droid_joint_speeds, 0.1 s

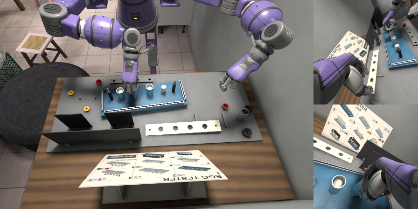R joints 125 21 -102 109 58 -88 106, 513 -10 132, -2 1 -100, 97 -26 -2, 29, tips 15 24 125, 24 67 125, 6 67 125, -10 42 59. L joints 124 56 -85 54 119 -81 -60, 592 376 234, 0 0 -100, -52 85 0, 34, tips 15 -22 125, 23 -72 126, 6 -71 125, -10 -40 66. Torso joints 411. Base. Camera 989 58 797, -49 4 -87, 6 100 1

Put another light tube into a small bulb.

[-0.07, -0.01, -0.09, -0.01, -0.10, 0.06, 0.06, 0.86, 0.000, 0.000, 0.000, 0.000, 0.000, 0.000, 0.000, 0.000, 0.000, 0.000, 0.000, 0.000, 0.00, 0.00, 0.00, 0.00, 0.00, 0.00, 0.00, 0.65, 0.000, 0.000, 0.000, 0.000, 0.000, 0.000, 0.000, 0.000, 0.000, 0.000, 0.000, 0.000, 0.000, 0.000, 0.000, 0.00]
